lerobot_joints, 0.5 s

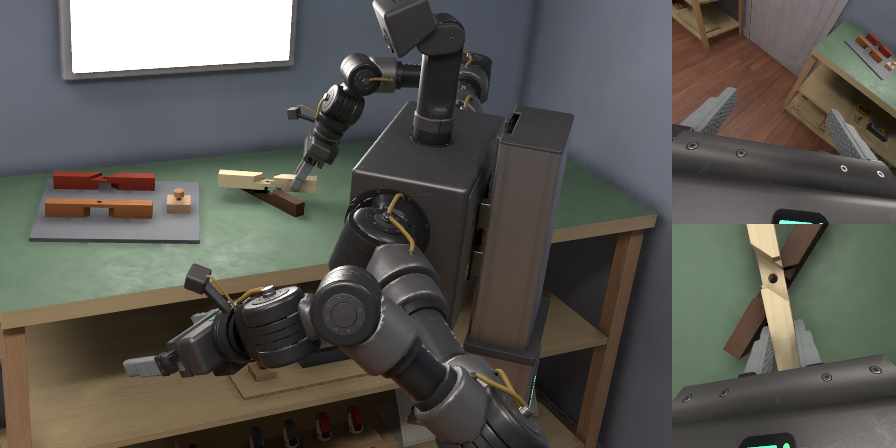R joints 116 90 -117 119 -64 -6 -79, 434 -510 50, 42 12 -90, 29 -96 0, 26. L joints 107 132 -62 130 -65 35 -86, 254 538 271, 81 -32 -50, -32 -94 10, 110. Torso joints 626. Base. Camera -223 1559 983, 23 -87 -43, -95 -29 8
{"right_j1.pos": 115.9, "right_j2.pos": 90.1, "right_j3.pos": -116.7, "right_j4.pos": 119.3, "right_j5.pos": -64.1, "right_j6.pos": -5.8, "right_j7.pos": -78.9, "right_grip.pos": 23, "left_j1.pos": 106.6, "left_j2.pos": 132.4, "left_j3.pos": -62.1, "left_j4.pos": 130.0, "left_j5.pos": -65.3, "left_j6.pos": 35.3, "left_j7.pos": -85.7, "left_grip.pos": 100, "t1.pos": 626.1, "forward.pos": 0.0, "left.pos": 0.0, "turn_left.pos": 0.0}

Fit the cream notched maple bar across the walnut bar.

{"right_j1.pos": 114.1, "right_j2.pos": 90.1, "right_j3.pos": -117.7, "right_j4.pos": 118.9, "right_j5.pos": -61.4, "right_j6.pos": -6.9, "right_j7.pos": -79.9, "right_grip.pos": 0, "left_j1.pos": 106.6, "left_j2.pos": 132.4, "left_j3.pos": -62.1, "left_j4.pos": 130.0, "left_j5.pos": -65.3, "left_j6.pos": 35.4, "left_j7.pos": -85.8, "left_grip.pos": 100, "t1.pos": 626.1, "forward.pos": 0.0, "left.pos": 0.0, "turn_left.pos": 0.0}
